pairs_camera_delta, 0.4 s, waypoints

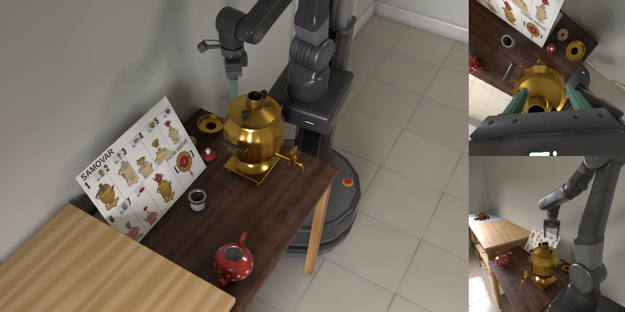R -7 -221 1689, 0 69 72, -13 -72 68, 78. Camera 1429, 0 -69 -73

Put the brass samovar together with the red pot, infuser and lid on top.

position x=-72 y=+4 z=+131 rotation rx=+0.5 ry=-2.0 rz=-2.0 grip=+32
